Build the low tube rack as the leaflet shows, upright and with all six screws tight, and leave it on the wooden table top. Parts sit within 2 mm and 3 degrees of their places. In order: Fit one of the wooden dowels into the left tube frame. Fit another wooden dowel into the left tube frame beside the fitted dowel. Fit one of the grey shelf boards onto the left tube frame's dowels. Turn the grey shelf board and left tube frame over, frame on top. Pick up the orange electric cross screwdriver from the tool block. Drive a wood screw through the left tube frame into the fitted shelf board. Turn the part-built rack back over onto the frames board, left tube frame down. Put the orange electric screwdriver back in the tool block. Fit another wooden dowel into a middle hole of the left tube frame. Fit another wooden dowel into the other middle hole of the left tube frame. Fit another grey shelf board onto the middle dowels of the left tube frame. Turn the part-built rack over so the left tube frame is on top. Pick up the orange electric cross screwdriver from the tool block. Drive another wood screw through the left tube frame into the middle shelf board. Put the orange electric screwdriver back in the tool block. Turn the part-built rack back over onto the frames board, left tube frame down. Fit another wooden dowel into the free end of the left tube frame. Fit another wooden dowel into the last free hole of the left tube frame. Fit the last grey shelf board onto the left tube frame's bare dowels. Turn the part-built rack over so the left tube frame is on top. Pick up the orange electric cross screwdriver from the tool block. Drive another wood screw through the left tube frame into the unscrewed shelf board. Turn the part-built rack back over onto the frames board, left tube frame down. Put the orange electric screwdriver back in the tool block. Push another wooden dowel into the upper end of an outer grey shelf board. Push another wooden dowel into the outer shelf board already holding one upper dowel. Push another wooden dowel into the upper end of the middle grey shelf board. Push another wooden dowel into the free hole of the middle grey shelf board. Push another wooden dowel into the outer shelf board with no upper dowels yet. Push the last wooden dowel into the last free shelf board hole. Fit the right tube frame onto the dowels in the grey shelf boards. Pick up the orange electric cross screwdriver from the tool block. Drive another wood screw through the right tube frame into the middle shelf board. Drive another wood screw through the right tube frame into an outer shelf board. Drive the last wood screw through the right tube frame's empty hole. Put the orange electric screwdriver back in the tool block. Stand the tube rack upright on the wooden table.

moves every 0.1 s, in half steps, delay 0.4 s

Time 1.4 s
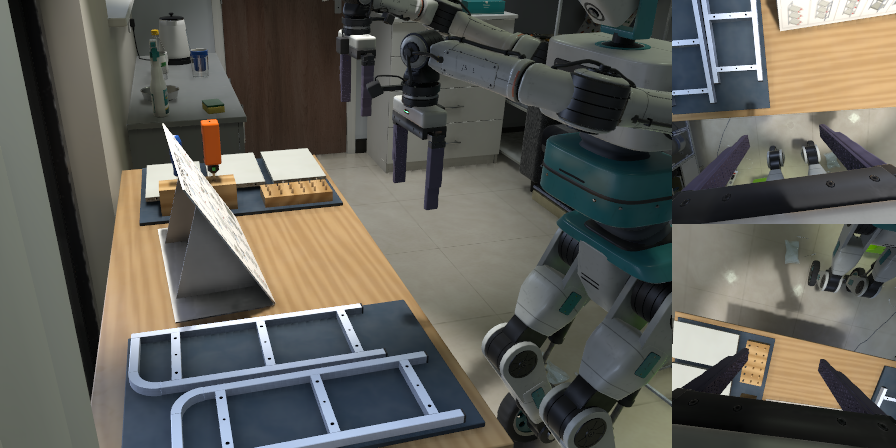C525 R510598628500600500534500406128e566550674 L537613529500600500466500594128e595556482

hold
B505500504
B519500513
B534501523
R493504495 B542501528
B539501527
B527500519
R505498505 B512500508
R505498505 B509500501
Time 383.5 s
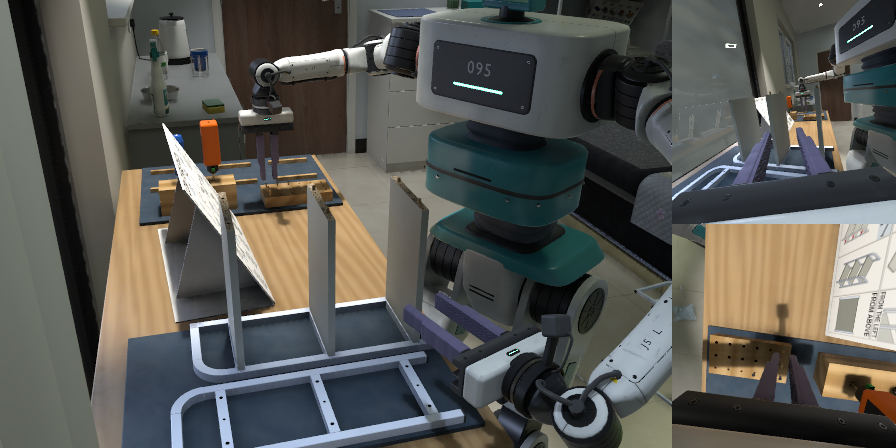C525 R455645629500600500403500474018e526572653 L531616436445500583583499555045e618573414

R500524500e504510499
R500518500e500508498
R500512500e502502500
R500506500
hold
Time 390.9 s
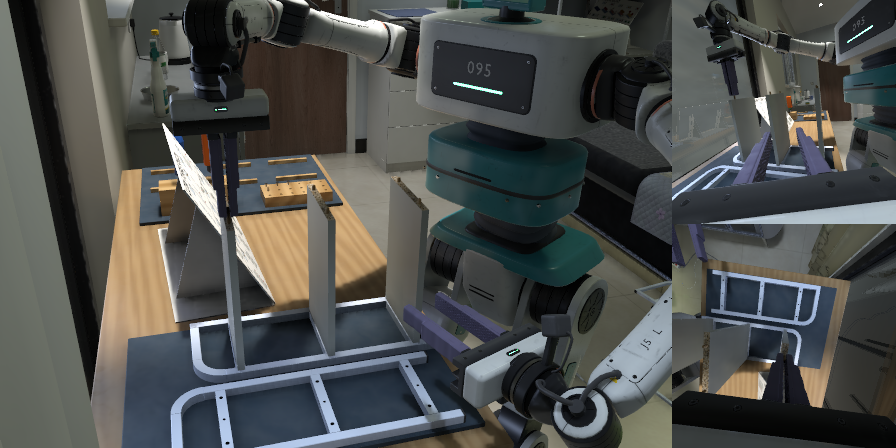C525 R461593461500600500403500474004e476534534 L531616436445500583583499555045e618573414

hold
hold
hold
R498502498
R498500500
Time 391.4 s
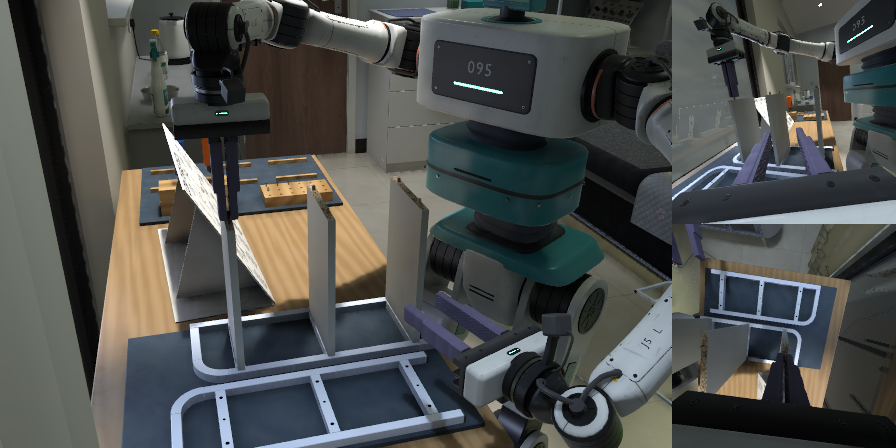C525 R461595461500600500403500474004e475535535 L531616437445500583583499555045e618573414

hold
hold
hold
R500500500
hold
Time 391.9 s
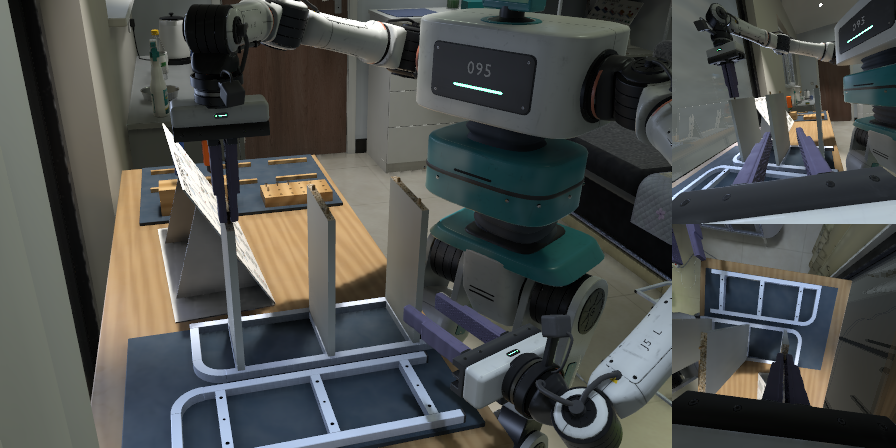C525 R461595461500600500403500474004e475535535 L531617436445500583583499555045e618573414

hold
hold
hold
R500502500500500500514
hold
hold
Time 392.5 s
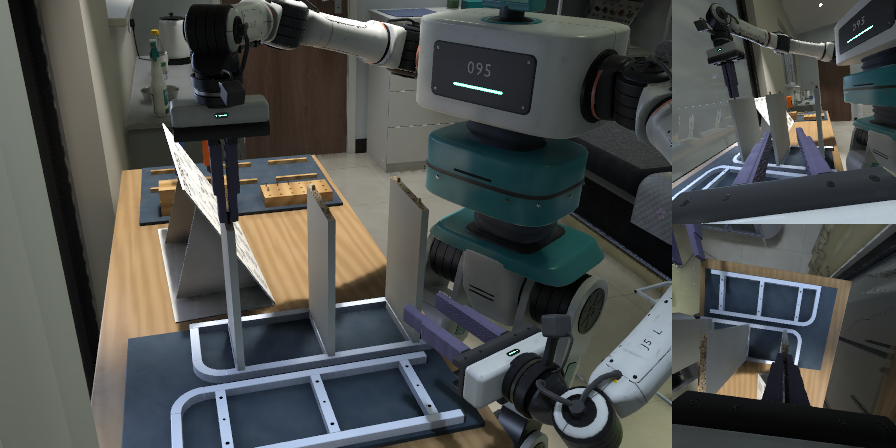C525 R461595461500600500403500474004e475535535 L531616436445500583583499555045e618573414

hold
hold
hold
R500500500
R500496500
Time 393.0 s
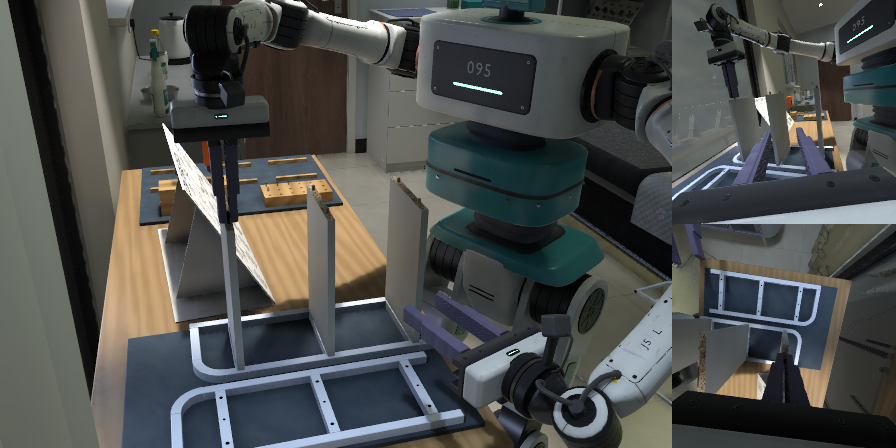C525 R461596461500600500403500474007e475535535 L531616436445500583583499555045e618573414

R500490500
R498480500
R494476499
R490480498
R487492495
R487504495
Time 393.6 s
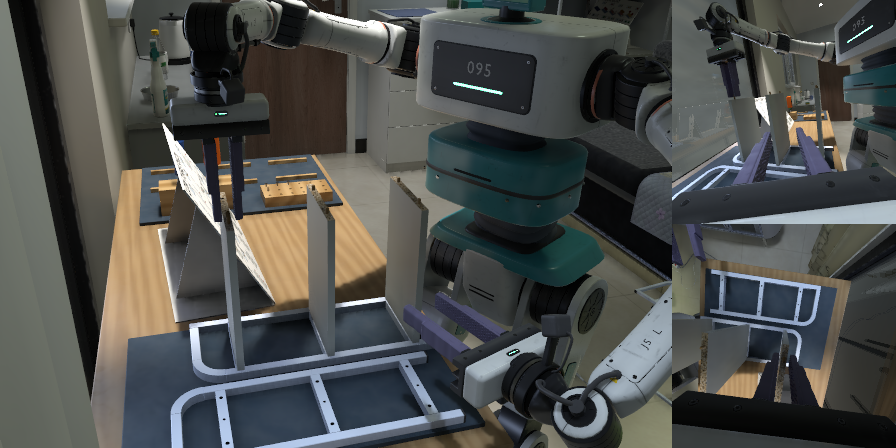C525 R461594461500600500403500474018e475535535 L531616436445500583583499555045e618573414

R490516498
R496522499
R498526500
R498536500
R500544500502500500500
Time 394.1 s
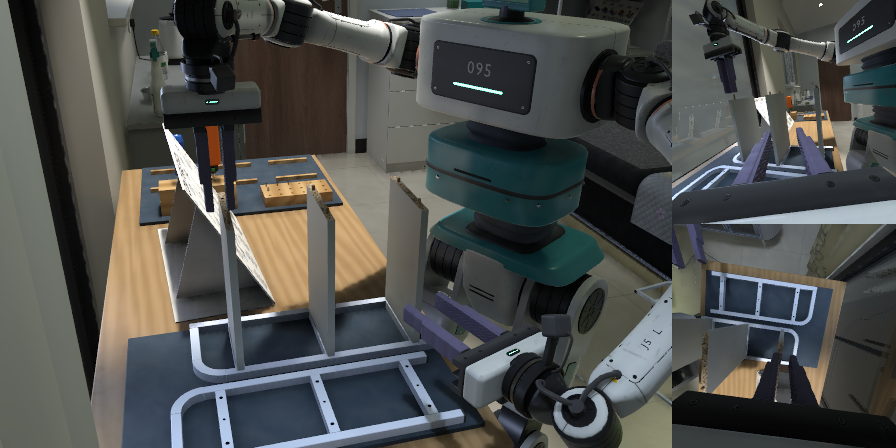C525 R458591460500600500403500474018e477534532 L531616436445500583583499555045e618573414

R500544500
hold
R498524500
R499506504
R500482508
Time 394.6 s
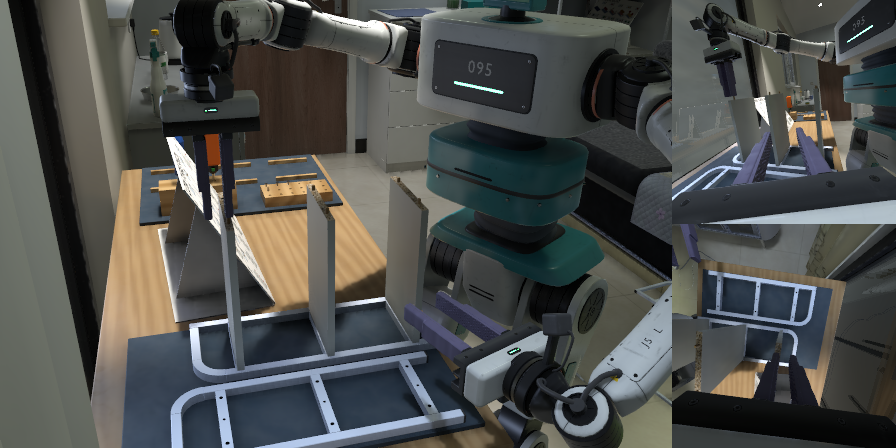C525 R458594460500600499403500474018e476535533 L531616437445500583583499555045e618573415

R500462524502500502500
R499456549499500504500
R498470577497500506500
R495486603497500506500
R494498617497500504500
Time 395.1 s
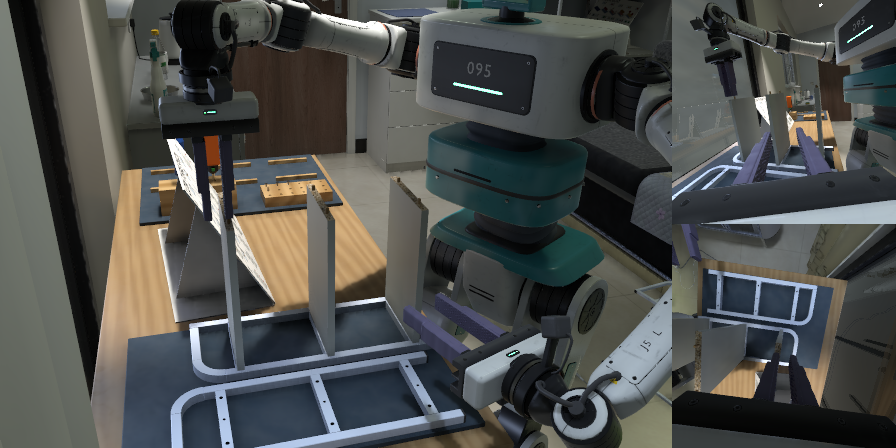C525 R457593461500600500403500474018e476535533 L530617436445500583583498555045e618573414

R496504621500502502500
R495510623500502502500
R493514623500500502500e489512624
R495518623e500516620
R496524621502500500500
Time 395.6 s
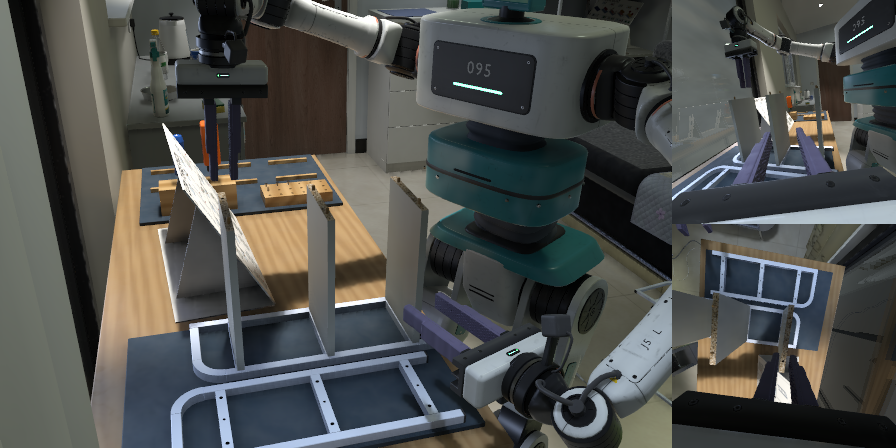C525 R456587483495600497404494474018e465529559 L531616436445500583583499555045e618573414

R496528619502502500500
R496530619
R496532619502500500500
R496536619
R496540617
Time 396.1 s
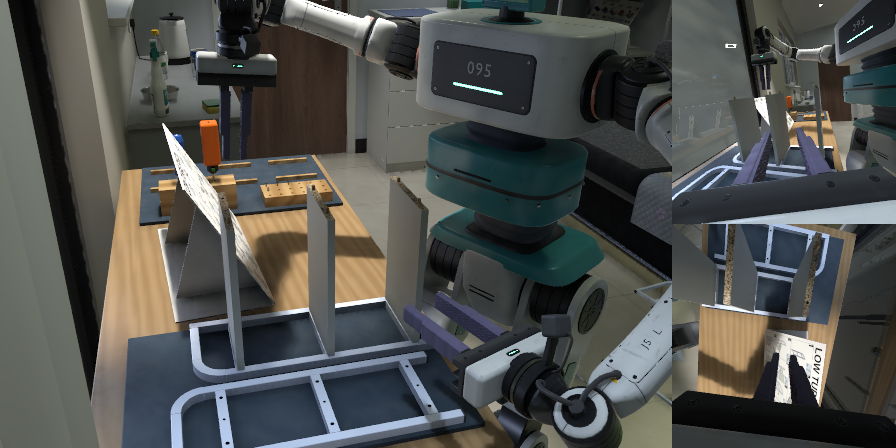C525 R455591516492600495404491474018e463534594 L531616436445500583583499555045e618573414

R499542616
R499544616
R499546614502500498500
R499548612e584560563
R499550612503500496500e589556555
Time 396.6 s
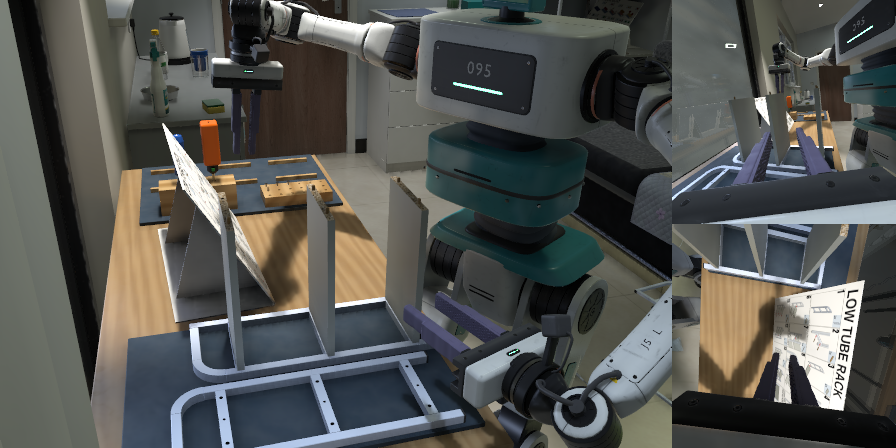C525 R454600549491599495404490475018e474549624 L531616436445500583583499555045e618573414

R500552610e588542543
R500554610504500499500e588518539
R500556610505500497500e582510532
R498556608e573512522
R499560606503500496500e563516514
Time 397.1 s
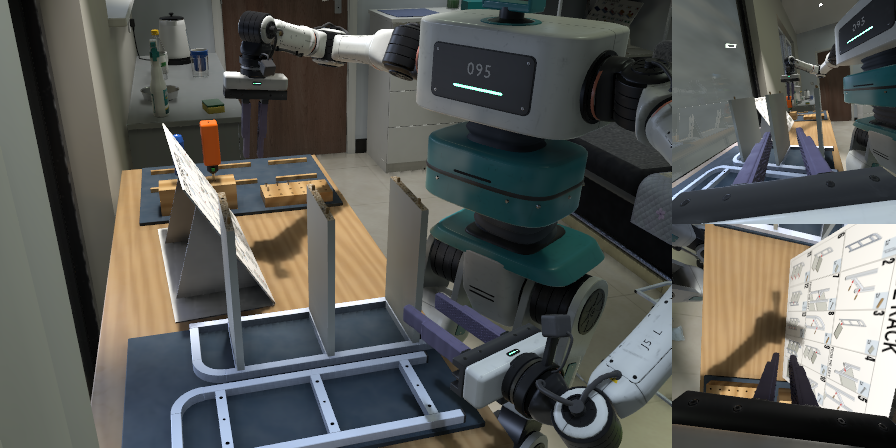C525 R453613580492600496404492475018e497566645 L531616436445500583583499555045e619573414

R500562606503500496500
R501562602503500496500
R500560598505500497500e530504504
R499550581505500497500e516506501
R500536557503500496500e508502501
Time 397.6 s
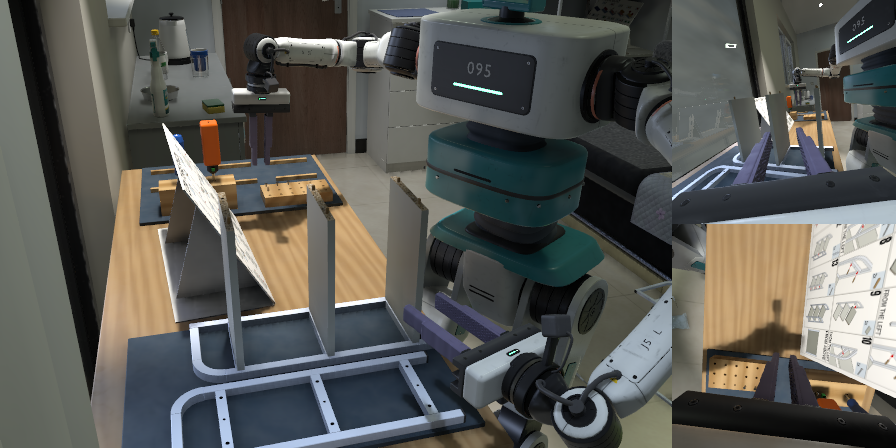C525 R453629611496600497403495474018e519571652 L531616436445500583583499555045e618573414

R500522533e504502501
R499508514
hold
hold
R500500498
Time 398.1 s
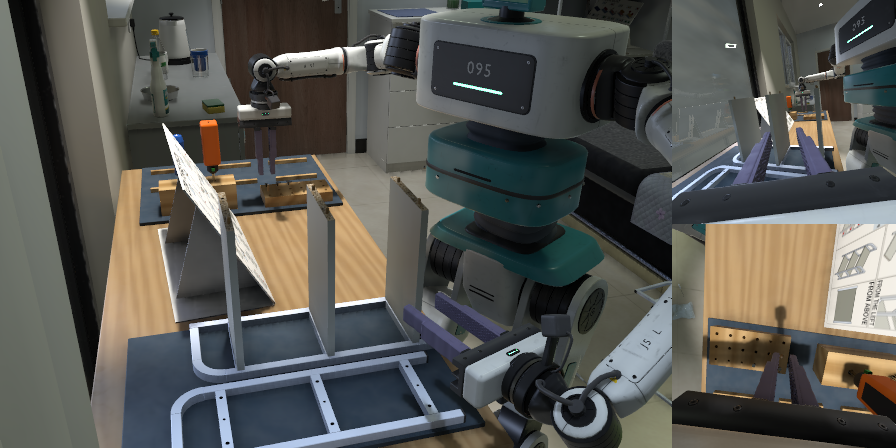C525 R453644634500600499403500474018e526572653 L531616437445500583583499555045e618573414

hold
hold
hold
hold
hold
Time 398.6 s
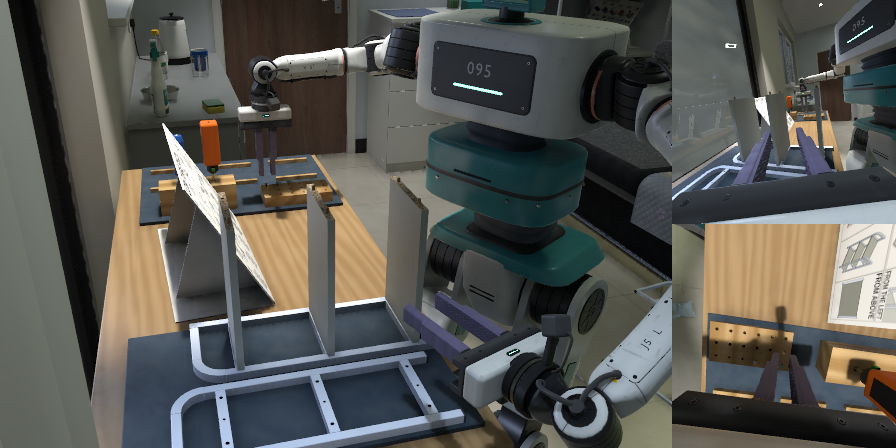C525 R453645636500600500403500474018e527572653 L531616436445500583583499555045e619573414

R500510500
R500520500
R500528500
R498532500
R500530500
R500524500e496508497
R500516500e498508498
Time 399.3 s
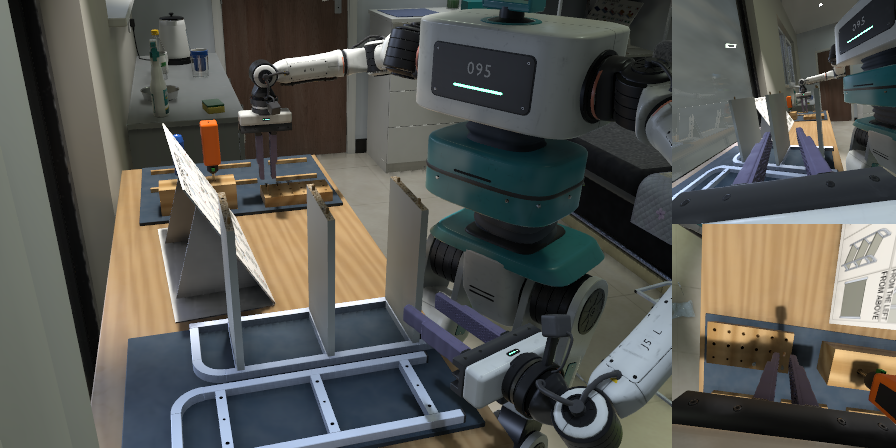C525 R453648636500600500403500474018e526573653 L531616436445500583583499555045e619573414

R500512500500500500500e498506498
hold
hold
hold
R500500500500500500482
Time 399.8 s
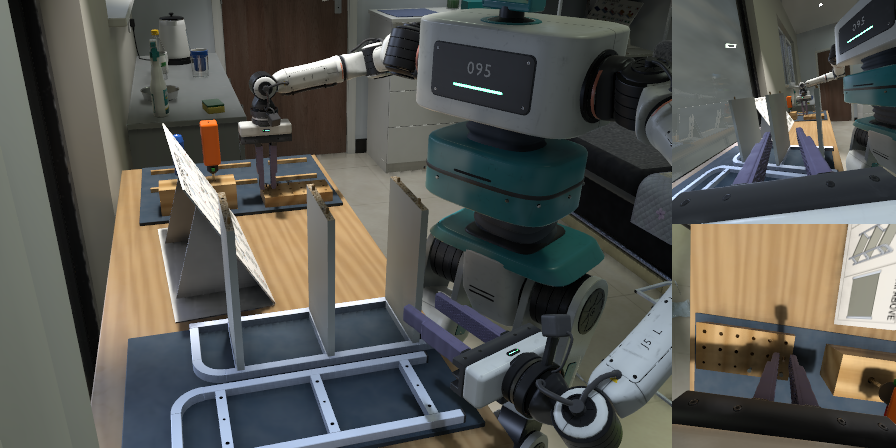C525 R453654636500600500403500474018e526574653 L531616436445500583583499555045e618573414

hold
hold
hold
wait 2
R500496500
R500490500
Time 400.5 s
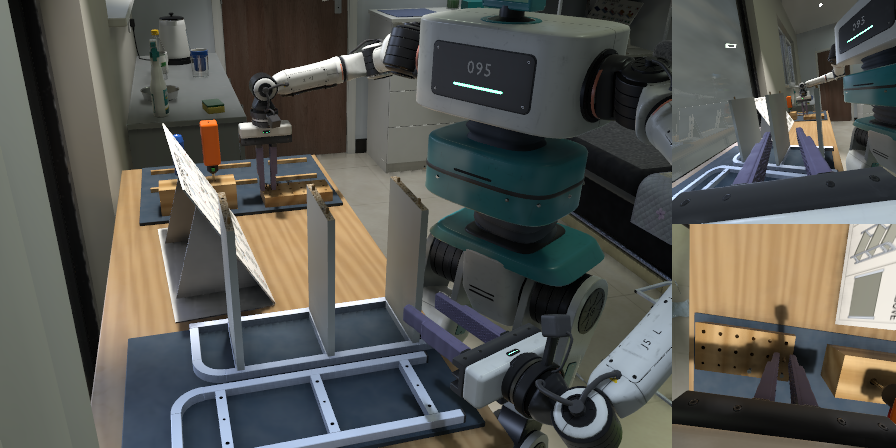C525 R453655636500600500403500474007e525574653 L531616436445500583583499555045e618573414

R500480500
R500468500
R501460494e504494503
R503456484e504500501
R503454464500498502500
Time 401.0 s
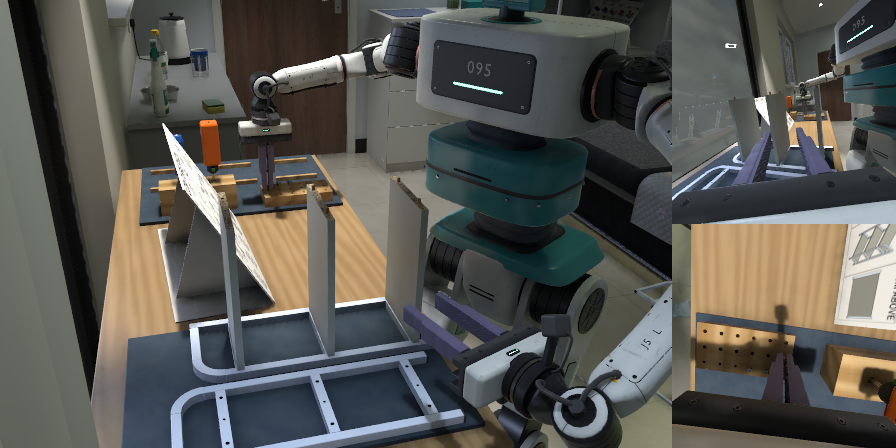C525 R453653636500600500403500474004e526574653 L531616436445500583583499555045e618573414

R504452434499498504500
R509450410499500504500e486496499
R509448396499500504500e472498497
R510448390499498504500e458496494
R511448388498498502500e447492492
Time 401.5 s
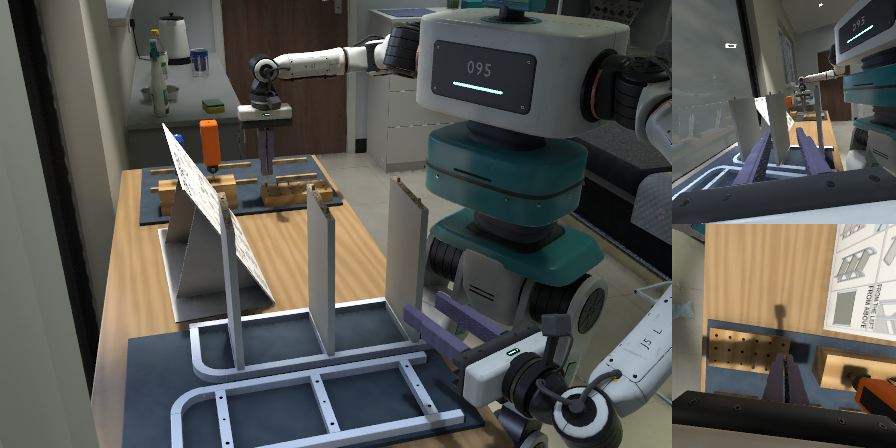C525 R454642630498600500404498473004e526572653 L531616436445500583583499555045e618572414

R510446390498498502500e430488483
R510446390e417480476
R510446390e408472469
R510444390e402464457
R508444390498498500500
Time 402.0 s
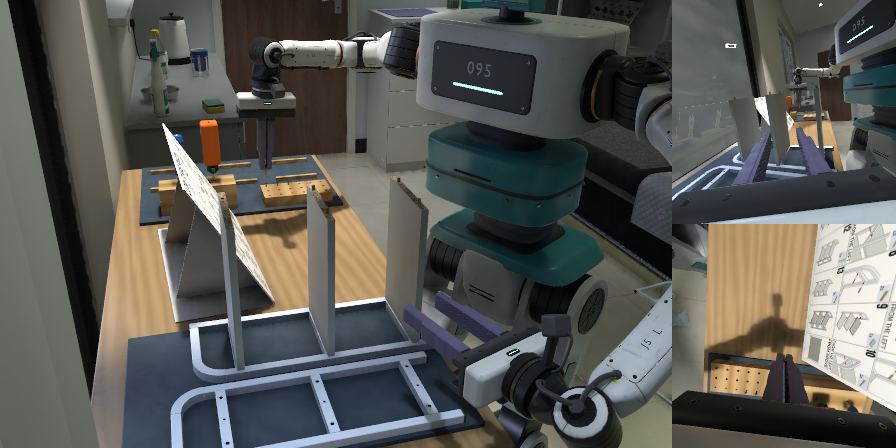C525 R457627601494600500404494473004e517571652 L531616436445500583583499555045e618573414

R508444390
R508444390
R508444390498500498500
R507446389
R505446389498498498500
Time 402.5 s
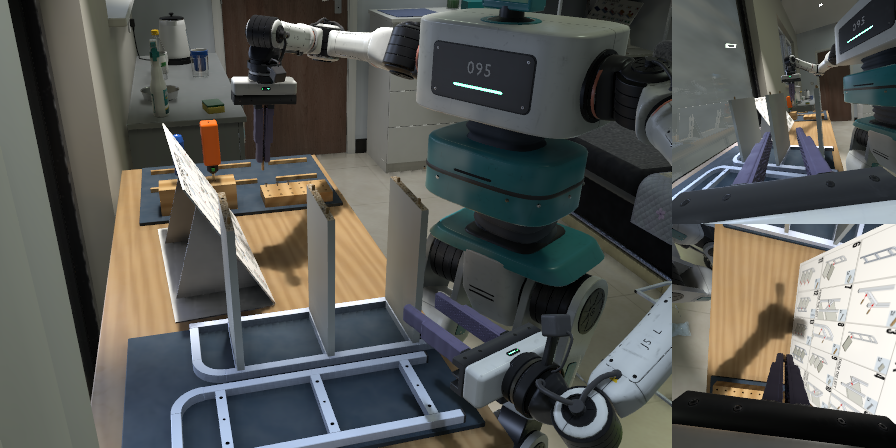C525 R460611570494600500404494471004e491562641 L531616436445500583583499555045e618573414

R505446389e452438395
R503448389e465438394
R501452388500500500500e475444394
R497456385498500498500
R493464383498500498500
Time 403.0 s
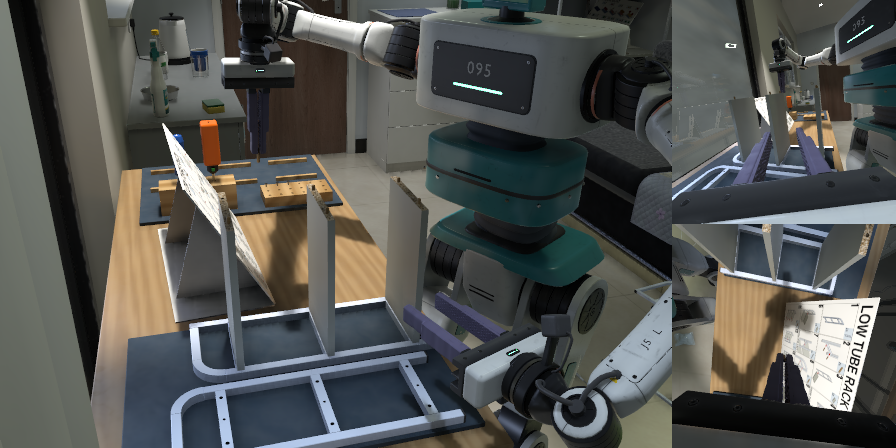C525 R462596540496600500405496471004e469546616 L531616436445500583583499555045e618573414

R488474382498502498500
R481490386
R473508393498502500500
R471520415498504500500
R476522443498502500500
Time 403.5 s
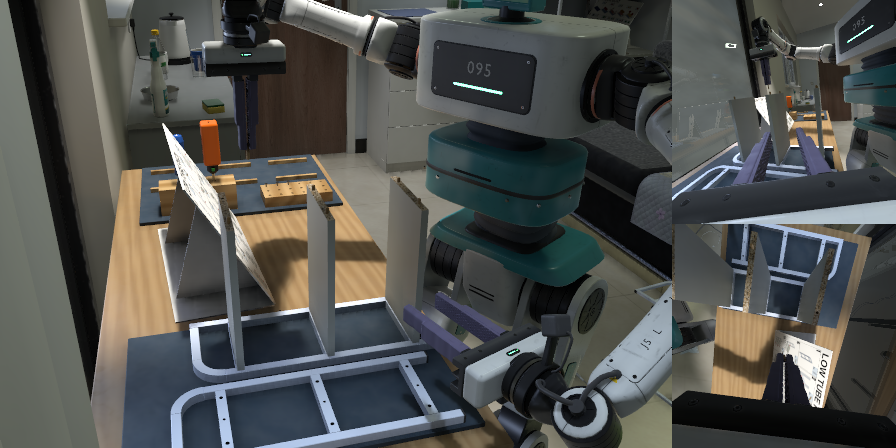C525 R461584508498600501404498471004e463531584 L531616436445500583583499555045e618573414

R483518470498500500500
R490510490
R496502499
hold
hold
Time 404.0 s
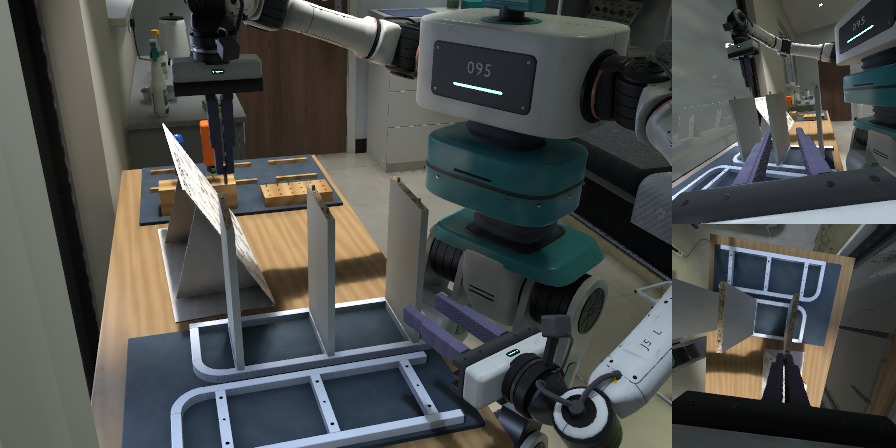C525 R456586485500600501404501473004e465531558 L531616436445500583583499555045e618573414

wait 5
R500506500
R498512500500502500500
R498518500
R498520500498500500500
R498520500
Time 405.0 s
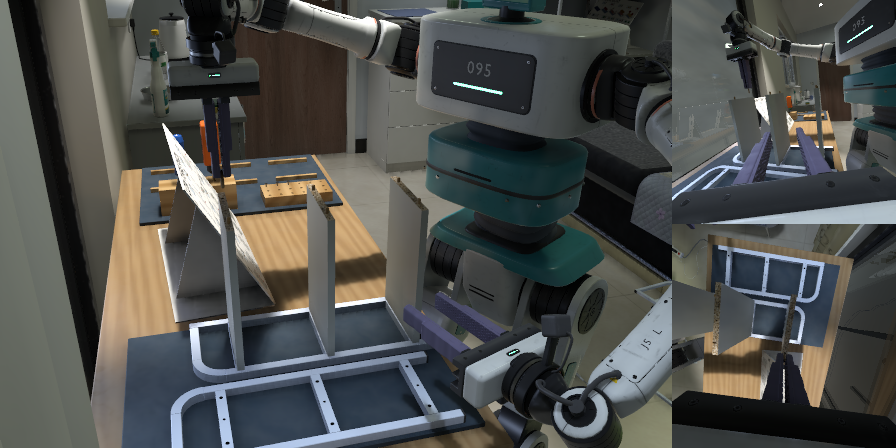C525 R455587484500600500404500473004e465531557 L531616436445500583583499555045e618573414

R500516500
R500510500
R500508498
hold
hold
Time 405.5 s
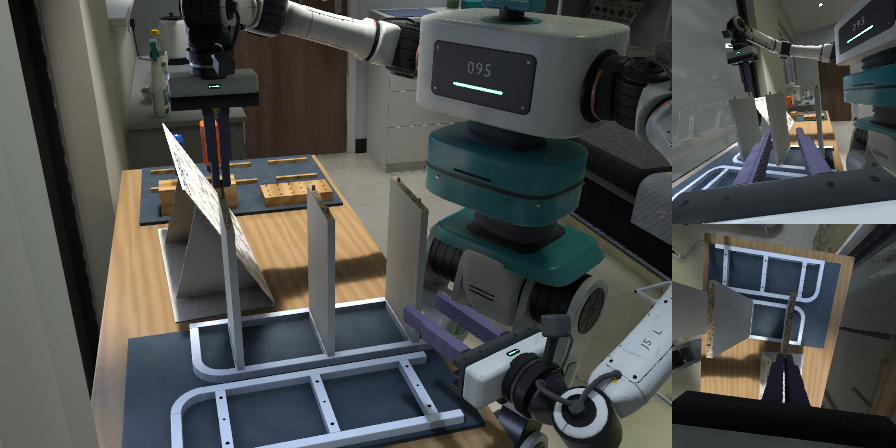C525 R454592484500600500403500474004e464534558 L531616436445500583583499555045e618573414

hold
hold
hold
hold
R500508500
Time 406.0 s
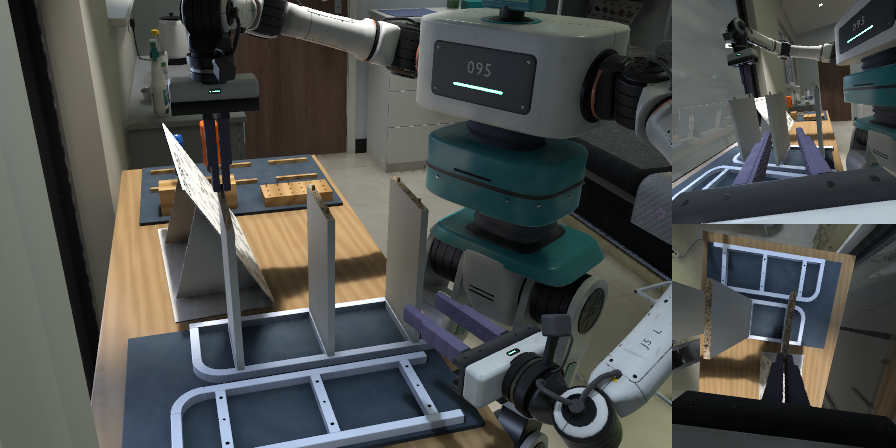C525 R454593484500600500403500474004e464534558 L531616437445500583583499555045e618573414

R500512500
R500516500
R500518500
hold
hold
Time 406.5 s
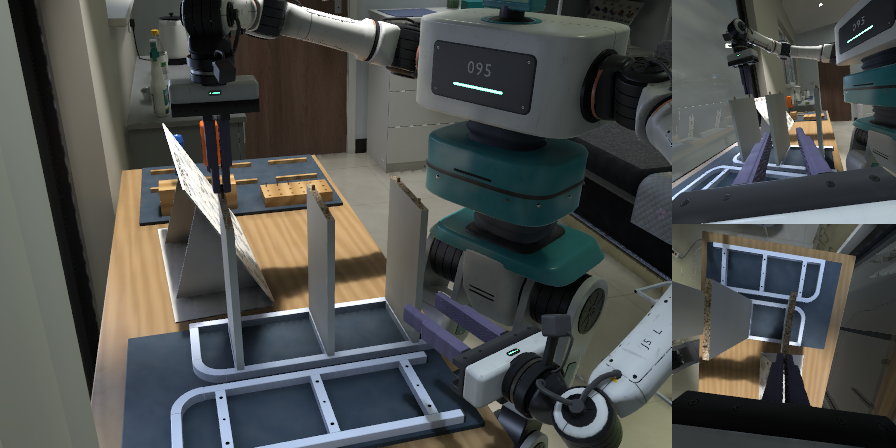C525 R454594484500600499403500474004e464534558 L531616436445500583583499555045e618573414

hold
hold
R500500500
hold
hold
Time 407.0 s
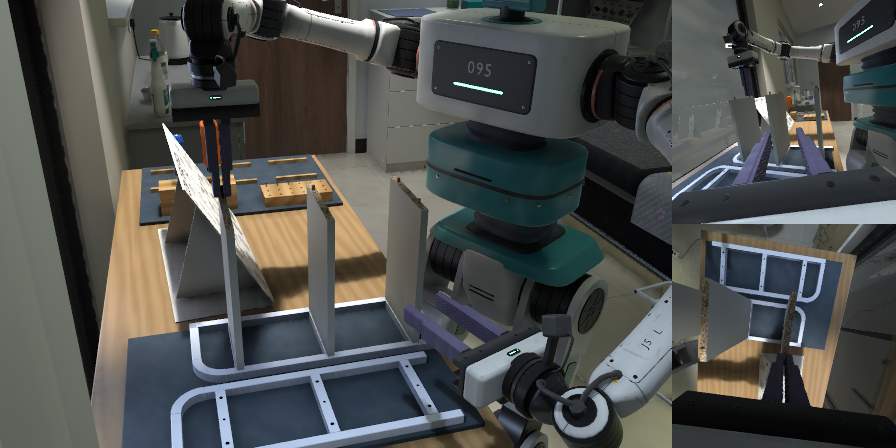C525 R454596484500600499403500474004e464535559 L531616436445500583583499555045e618573414

hold
R500500500
hold
hold
hold
hold
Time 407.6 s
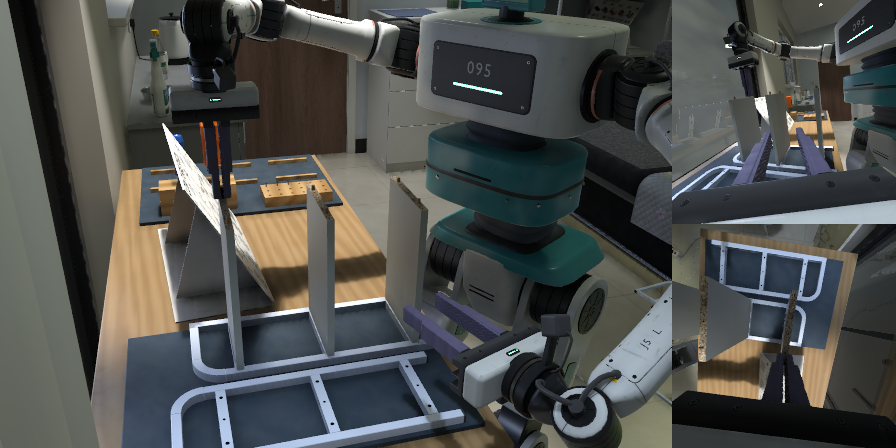C525 R454596484500600500403500474004e464536559 L531616436445500583583499555045e618573414

hold
hold
R500498500500500500514 L500500500500500500495
hold
hold
hold
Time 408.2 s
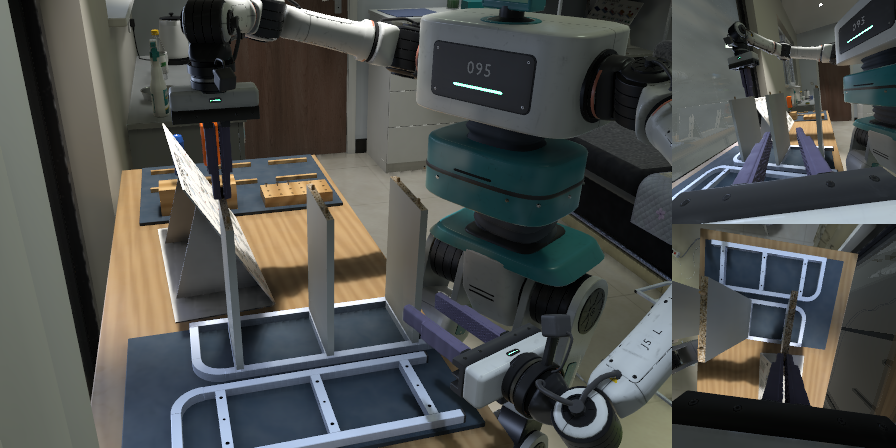C525 R454596484500600500403500474004e464536559 L531616436445500583583499555045e618573414

hold
hold
R500498500 L502500500498500500500
R500494498 L506496499491500496500
R500488498 L513490496481500492500
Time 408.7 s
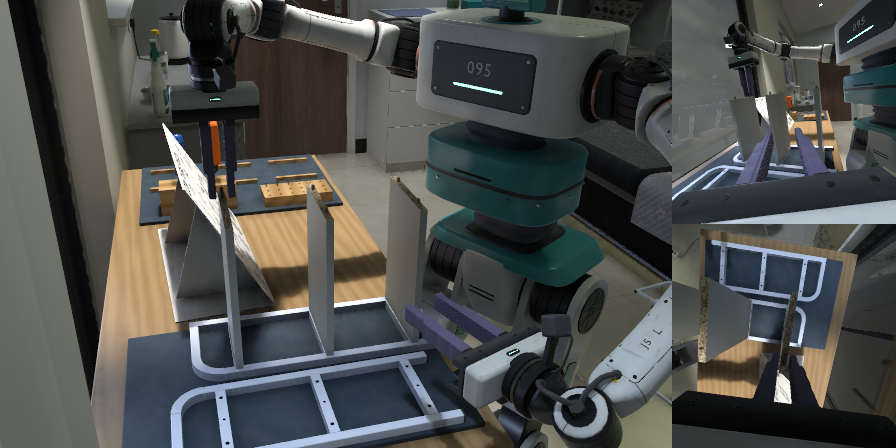C525 R454596484500600500403500474018e464536559 L531616436445500583583499555040e618573414

R500478500 L522486494468500488500
R496474499 L526486493458502484500
R490480498 L520490493451506479500
R485492495 L507500493450508476500
R484504497 L491512496450510476500
R490514498 L474526499450512474500
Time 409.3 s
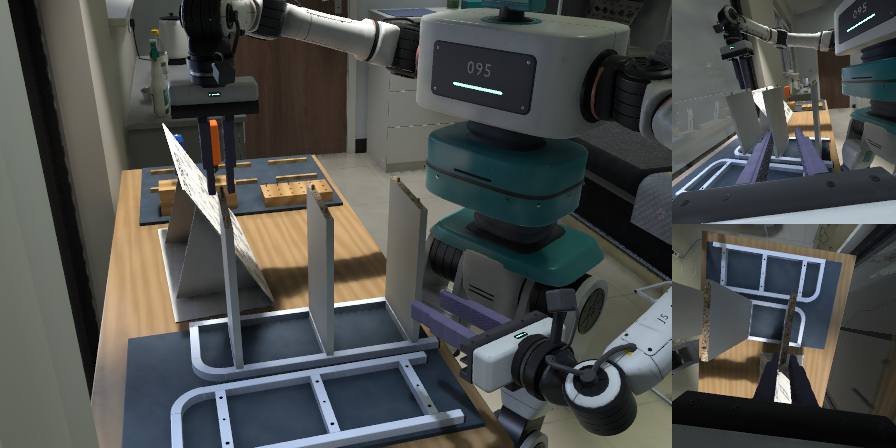C525 R454593484500600500403500474018e464534558 L533615436445515582583502555040e625565413

R494522499 L451540501450514476500e414440500
R498526500 L435552500450516476500e395456505
R498534500 L425560498447514478500e384472513
R498542500 L417570497449510480500e371480525
R498542500 L414574492449508478500e362490539
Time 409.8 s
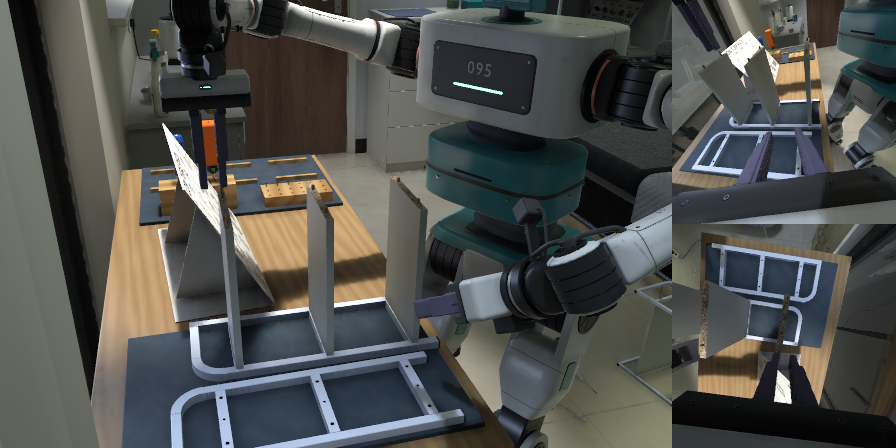C525 R451592483500600500403500474018e465534557 L533616435460562567588508546040e626548413

L416576490449508478500e362508551
R498526500 L425574490453506477500e372524562
R498508500 L437566488459504480500e393538561
R498484500 L455548492470502486500e424540549
R500464500 L474528495481500490500
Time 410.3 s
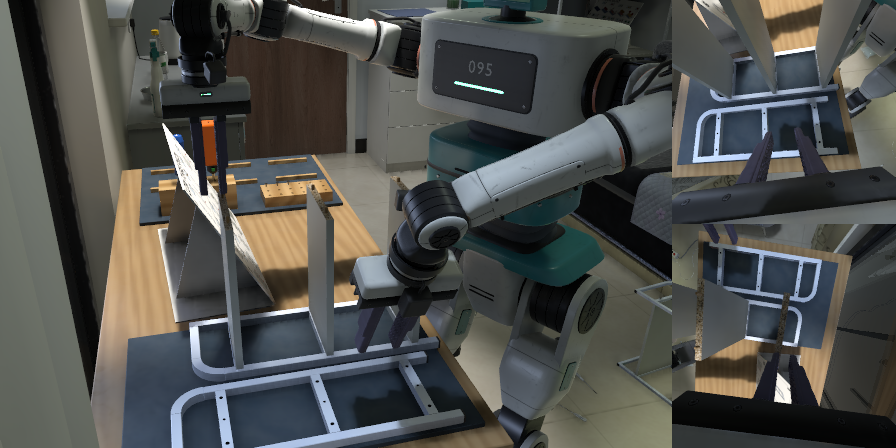C525 R451594483500600499403500474018e464536557 L513633434483593532595507531040e592540419

R502458500 L490510498
R502474500
R500488498
hold
hold
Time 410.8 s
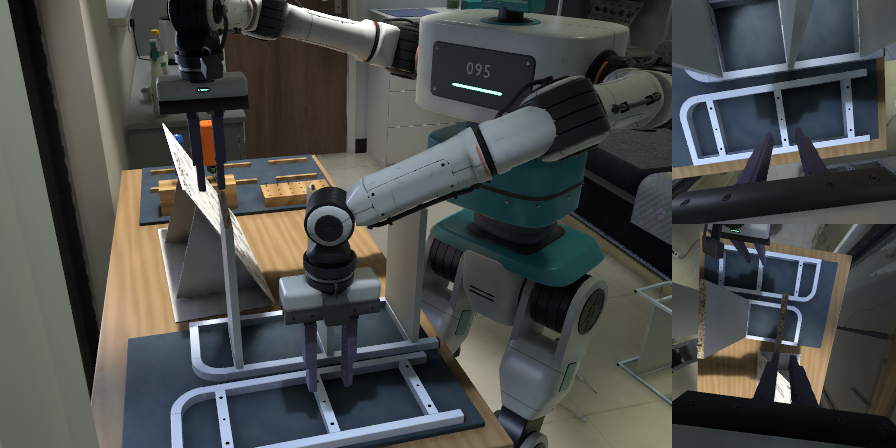C525 R451591483501600500403500474018e465534556 L498648432500600501597500526040e567549433

hold
L500502500
hold
hold
hold
L500510500
